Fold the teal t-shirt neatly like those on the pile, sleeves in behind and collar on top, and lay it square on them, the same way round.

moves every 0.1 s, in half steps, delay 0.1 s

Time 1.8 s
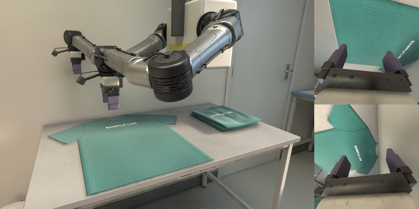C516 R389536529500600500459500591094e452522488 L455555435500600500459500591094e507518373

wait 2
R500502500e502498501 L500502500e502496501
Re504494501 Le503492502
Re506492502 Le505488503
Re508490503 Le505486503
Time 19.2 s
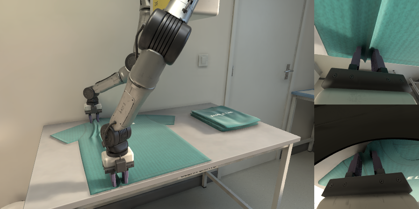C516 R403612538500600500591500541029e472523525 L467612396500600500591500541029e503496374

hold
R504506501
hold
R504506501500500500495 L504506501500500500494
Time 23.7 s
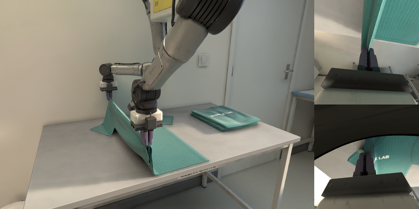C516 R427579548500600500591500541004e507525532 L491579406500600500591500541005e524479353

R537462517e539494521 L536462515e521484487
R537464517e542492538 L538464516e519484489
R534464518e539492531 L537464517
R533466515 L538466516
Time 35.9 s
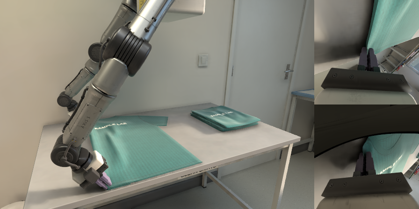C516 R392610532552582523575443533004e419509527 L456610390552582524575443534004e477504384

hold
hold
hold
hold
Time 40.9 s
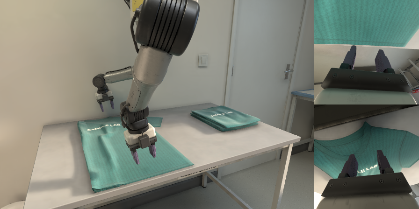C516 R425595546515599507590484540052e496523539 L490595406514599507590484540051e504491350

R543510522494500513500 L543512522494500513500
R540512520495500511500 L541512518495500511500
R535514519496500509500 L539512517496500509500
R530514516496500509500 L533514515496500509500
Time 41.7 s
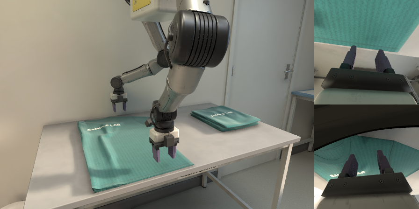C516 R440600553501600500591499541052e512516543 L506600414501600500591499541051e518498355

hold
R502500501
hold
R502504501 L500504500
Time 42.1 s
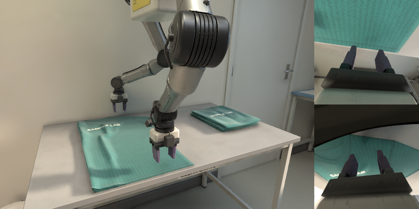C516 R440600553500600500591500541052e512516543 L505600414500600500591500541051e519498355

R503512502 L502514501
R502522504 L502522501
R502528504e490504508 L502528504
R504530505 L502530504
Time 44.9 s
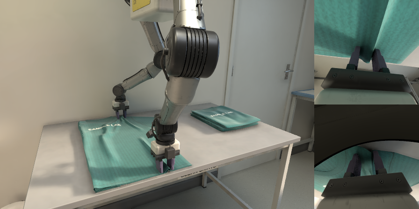C516 R442612555500600500591500541034e507518544 L506612415500600500591500541034e517505362

hold
hold
hold
R503506499500502500495 L503506499500500500494
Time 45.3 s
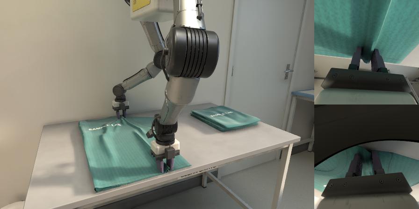C516 R442612555500600500591500541028e507518544 L506612415500600500591500541029e517505362

hold
hold
hold
R503506499501500498493 L503506499500500500494
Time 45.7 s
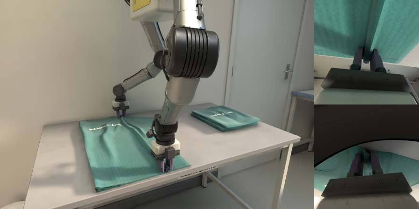C516 R442612555500600500591500541023e507518544 L506612415500600500591500541023e517505362

hold
L501506498
R503506499500500500500
R503506499500500500494 L501506498500500500494
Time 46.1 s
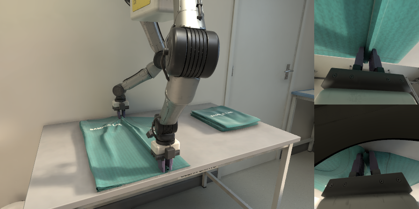C516 R442612555500600500591500541017e507518544 L506612415500600500591500541018e517505362

hold
hold
hold
R503506499500500500494 L501506498500500500494
R503506499500500500494 L501506498500500500494
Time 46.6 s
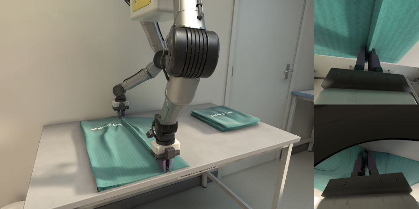C516 R442612555500600500591500541007e507518544 L506612415500600500591500541009e517505362

hold
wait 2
R503506499501500498490
hold
hold
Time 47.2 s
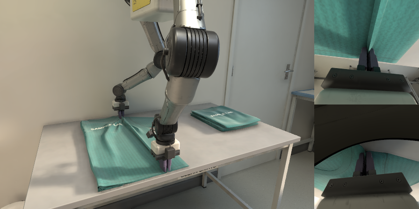C516 R442612555500600500591500541004e507518544 L506612415500600500591500541005e517505362

hold
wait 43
R499500497 L498500496
R495492497 L493492496
R491486496 L488486492
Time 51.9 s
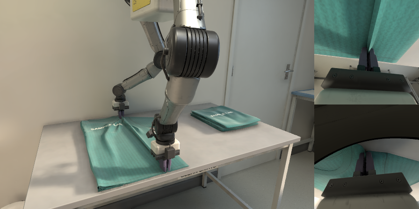C516 R442612555500600500591500541004e507518544 L506612415500600500591500541005e517505362

R487482494 L487482491
R486480493 L487480491
R484478492 L486478493
R483476493 L484478492
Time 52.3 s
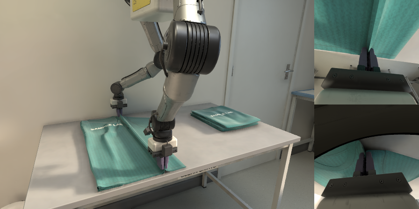C516 R439608553500600500591500541004e507518543 L503608413500600500591500541005e516502359

R481476492 L481476489
R480476491 L479474488
R478474490 L478472490
R477472492 L477472487
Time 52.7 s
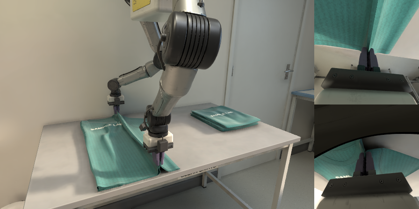C516 R435602551500600500591500541004e507519542 L499602411500600499591500541005e515499356

R475470490 L477472487
R473470489 L475470488e483478482
R472468488 L473468487
R472466488 L471468485
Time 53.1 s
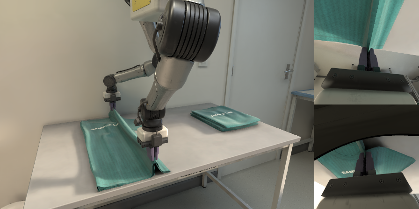C516 R429596549500600500591500541004e505519542 L494596408500600500591500541005e513494352

R472466488 L471468485
R472468488 L470466487
R468466486 L468466486
R468466486 L468466486
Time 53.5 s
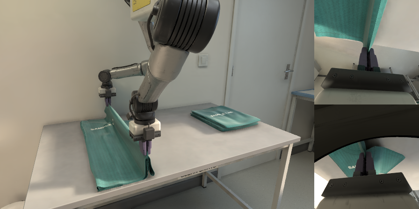C516 R423589546500600500591500541004e502521541 L488588405500600500591500541005e511489348

R468464486 L468466486
R468464486 L468464486
R467466485 L467464485
R468466486e473506504 L467466485
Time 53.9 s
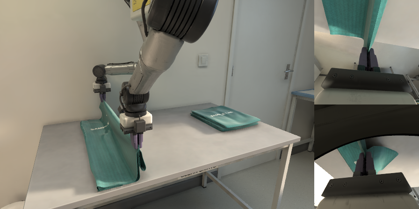C516 R416581543500600500591500541004e498522540 L481581402500600500591500541005e509484345

R467464488 L468466486
R469466489 L468466486
R468466486 L468466486
R468468486 L468466486
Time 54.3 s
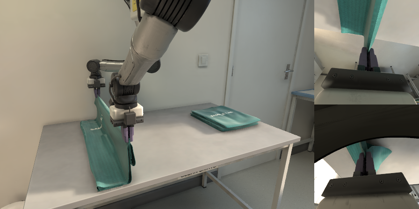C516 R410573540500600500591500541004e492524540 L474573399500600500591500541005e507479342

R468468486 L468468486e483474489
R470468487 L468470486
R470468487 L470470487
R472472488 L472472488
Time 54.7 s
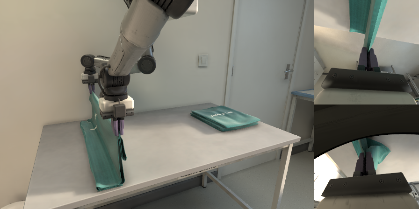C516 R403566537500600500591500541004e485525538 L467566396500600500591500541005e504474340

R473472489 L475472488
R473472489 L475472488
R475474490 L476474489
R478476490 L475476490
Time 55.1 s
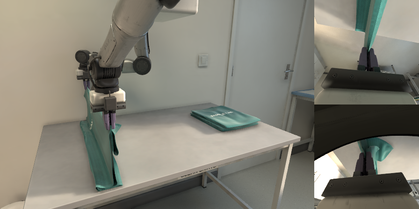C516 R397560535500600500591500541004e479526537 L462560393500600500591500541005e503470338

R480478491 L478478490
R480480491 L480480491
R481480492 L481480492
R483482493 L483482493
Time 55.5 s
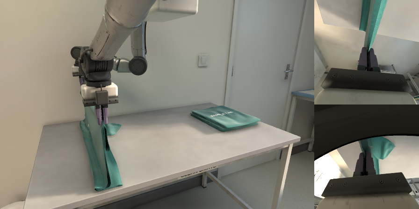C516 R393556533500600500591500541004e473527536 L457556391500600500591500541005e501467337

R484484494 L486486493
R491492496 L491492496
hold
L500500500
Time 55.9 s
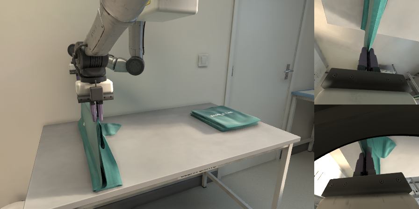C516 R390553532500600500591500541004e469527535 L455553390500600500591500541005e500465337

hold
hold
hold
hold
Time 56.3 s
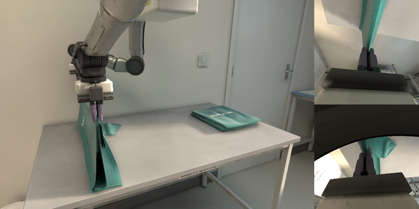C516 R390553532500600500591500541004e469527535 L455553390500600500591500541005e500465337

hold
hold
hold
hold
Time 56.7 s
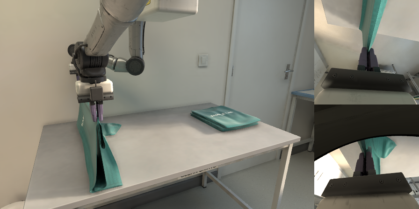C516 R390553532500600500591500541004e470527535 L455553390500600500591500541005e500465337

hold
hold
hold
hold
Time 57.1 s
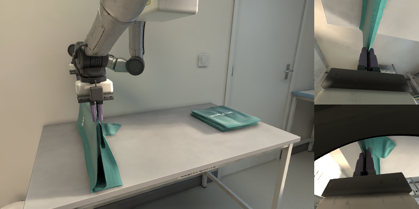C516 R390553532500600500591500541004e470527535 L455553390500600500591500541005e500465337

hold
hold
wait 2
R507504504 L508504503
R514510507 L514510507
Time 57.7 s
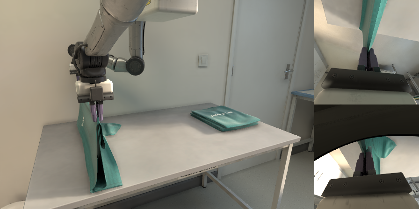C516 R390553532500600500591500541004e470527535 L455553390500600500591500541005e500465337

R520514509 L520514509
R520514509 L520514509
R520514509 L522514507
R522514510 L523516508
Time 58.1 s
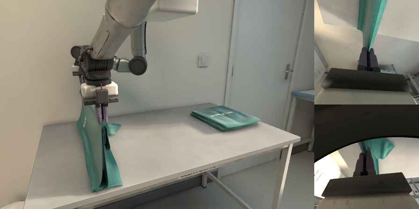C516 R394556533500600500591500541004e474527536 L458556392500600500591500541005e502467337

R524516511 L523516508
R522518510 L522518510
R520520509 L520520509
R519520508 L519520508
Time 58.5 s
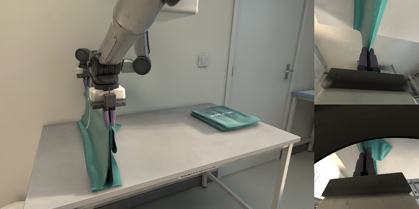C516 R399559536500600500591500541004e479526537 L463559394500600500591500541005e504470338

R519520508 L520520509e501508503
R520522509 L520520509
R522522510 L520522509
R522522510499500502500 L522524510
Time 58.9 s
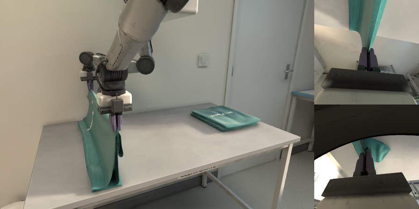C516 R403564537500600500591500541004e484526538 L467564396500600500591500541005e504472339

R522524510498500503500e531494511 L524524511499500504500
R524526511497500508500 L522524510497500508500
R524526511495500511500 L527524511496500509500
R525524510495500511500 L525524510495500511500
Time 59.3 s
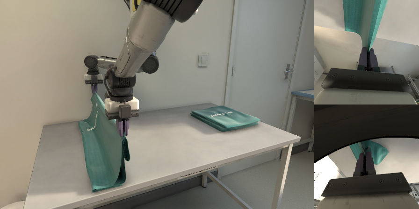C516 R408569540498600499591503541004e491524539 L472569398497600499591503541005e507476340

R525524512497500512500 L525526510495500511500
R525526512496500514500 L525528510495500511500
R527528511494500513500 L527528511494500513500
R525528512495500511500 L527526511494500513500
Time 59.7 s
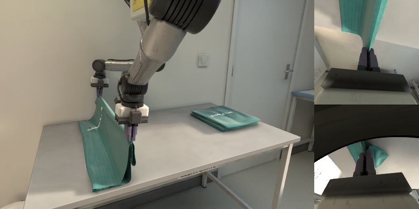C516 R413575542489599495590512541004e500522540 L478575400489599495591512541005e511481342

R525526512495500511500 L525526512494500513500
R527526511494500513500 L525526512495500511500
R527528511496500514500 L527528511495500511500
R525528512496500514500 L527528511494500513500
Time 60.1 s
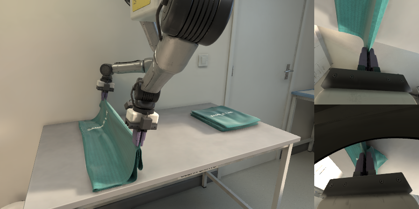C516 R419580544480598491589522540004e508518540 L483581403480598491589522540005e516487346

R525528512494500513500 L527526511496500514500
R525526512494500513500 L525526512497500512500
R527526511494500513500 L527526511495500511500e514524519
R527526511495500511500 L525526512494500513500e511524519
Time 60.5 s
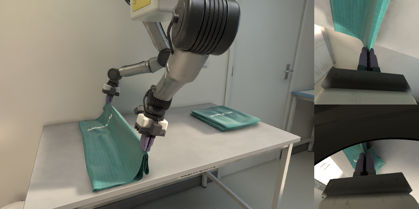C516 R424587547471595487586532539004e514515542 L489587405471595487587531539005e520492350

R524526511495500511500 L527526511494500513500
R524526511494500513500 L525526510495500511500
R524526511494500513500 L524526511495500511500
R524524511495500511500 L524526511495500511500
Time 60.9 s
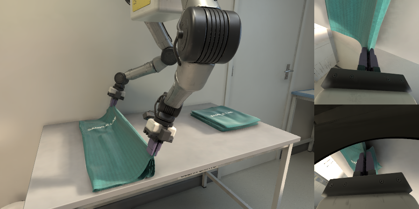C516 R430592549463591483583540538004e518512544 L494592408463591484583541538005e523497354

R522524510495500511500 L523524508495500511500
R523524508495500511500 L522522507496500509500
R522522507496500509500 L522522510496500509500
R520522509496500509500 L520522509496500509500
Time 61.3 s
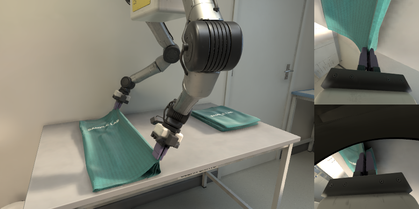C516 R435598552456587480580548536004e521510549 L499598410456588481580548536005e527502359

R519520511496500509500 L520522509496500509500
R519520508496500509500 L520520509494500508500
R517518507496500509500 L519520508494500508500
R519518508496500509500 L517518507497500508500
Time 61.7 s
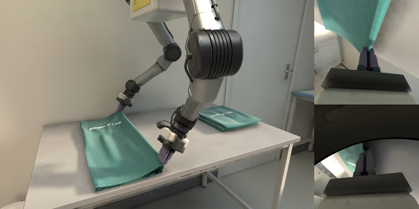C516 R439602553450584477576555534004e521508554 L503602412450584478576555534005e530506365

R517516507496500509500 L517516507497500508500
R516516508497500508500e490490537 L517516507496500507500
R516516508497500505500e492496523 L514516507496500507500
R514514507497500505500e494502506 L514514507498500506500
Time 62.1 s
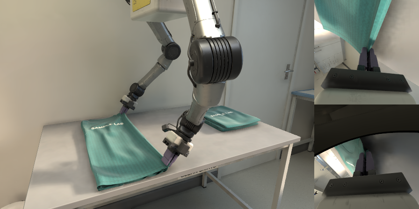C516 R443606555445580475573560533004e520506562 L507606413445580475573560532005e532509369

R512512503498500506500e500508486 L514512504498500506500
R509510504498500506500e502510475 L512510503
R506508502e501508481 L507506504499500502500
R502502501499500502500e500502493 L502502501499500502500
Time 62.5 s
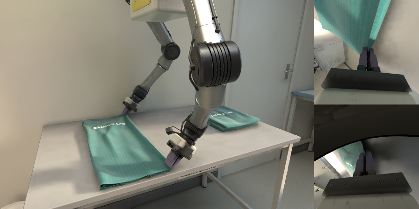C516 R445609556442577474570563532004e519507560 L510609415442577474570564532005e533511373

Re499500497
hold
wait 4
R500500500500500500515 L500500500500500500514
hold
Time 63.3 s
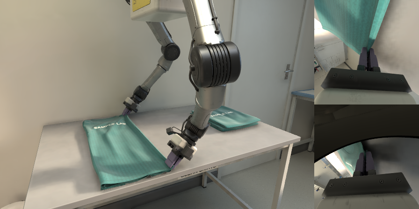C516 R446609557442577474570564532004e519507559 L510609415441577474570564531005e533512374

hold
hold
hold
hold
